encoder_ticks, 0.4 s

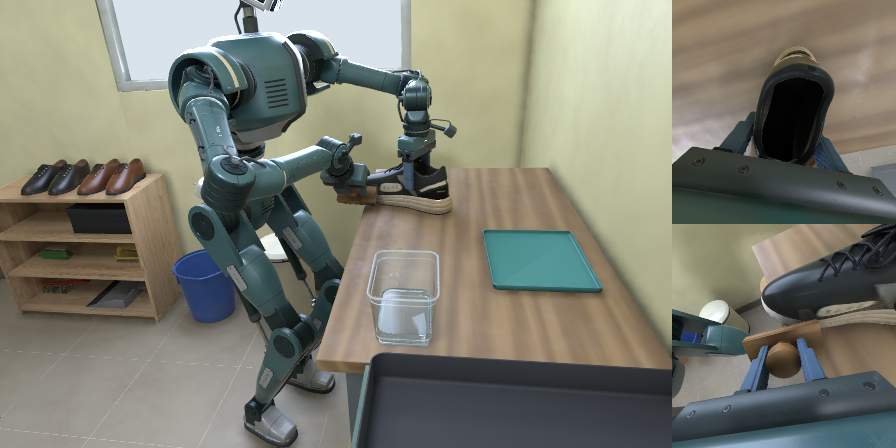R joints 59 42 -90 126 -107 45 -18, 285 19 51, -10 69 -72, 99 12 -2, 37. L joints 70 29 -77 103 -107 98 60, 430 93 75, 0 3 -100, -18 -98 -3, 70. Torso joints 373. Base. Camera 853 -1054 517, -46 78 -42, 87 48 -7
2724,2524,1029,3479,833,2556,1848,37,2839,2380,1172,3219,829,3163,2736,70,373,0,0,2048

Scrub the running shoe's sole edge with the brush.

2701,2515,1087,3307,1103,2528,1541,0,2834,2381,1178,3217,831,3152,2749,61,373,0,0,2048
